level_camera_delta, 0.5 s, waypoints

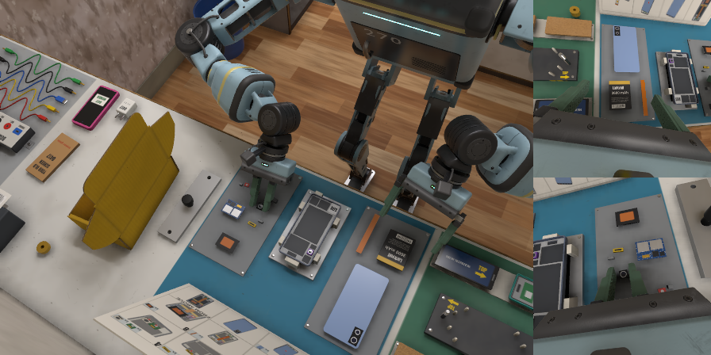R -121 962 470, -29 76 -59, -90 0 44, 23. L 190 876 357, -44 77 -47, -73 0 68, 110. Base. Camera 1836, -10 87 49, 99 11 0

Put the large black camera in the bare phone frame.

R500500500500500500496 L500500500 B500500500
